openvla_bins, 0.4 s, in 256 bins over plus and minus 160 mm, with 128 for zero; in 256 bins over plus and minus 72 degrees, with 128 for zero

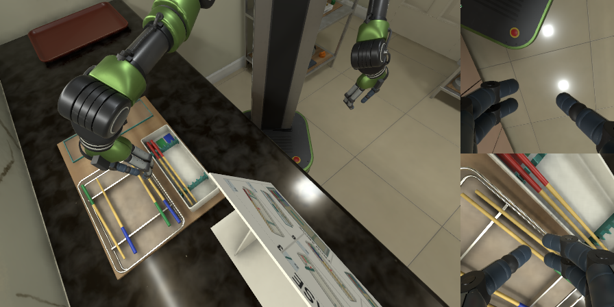R -221 43 550, 23 48 84, 97 -8 -22, 12, tips 0 -15 146, 12 14 147, -12 14 147. L 480 -195 847, 7 50 86, 95 -30 10, 40, tips 0 29 146, 12 -28 147, -12 -28 147. Base. Camera 773, -6 -50 -86

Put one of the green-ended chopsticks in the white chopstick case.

112 132 137 122 98 88 24 128 128 128 128 128 128 128 128 128 128 128 128 128 128 128 81 128 128 128 128 128 128 128 128 128 128 128 128
